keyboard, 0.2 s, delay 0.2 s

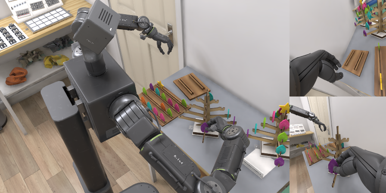R 136 984 815, -63 70 33, 39 -9 92, 0, tips 12 35 103, 17 48 106, 3 47 105, -10 61 102, -23 63 92. L -10 957 1340, 8 98 -19, -99 11 10, 14, tips 10 -28 104, 18 -55 105, 3 -54 105, -10 -61 102, -23 -63 92. Base. Camera 1139, -9 69 72, 99 13 0

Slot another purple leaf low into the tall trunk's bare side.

R> a1 f6 w1
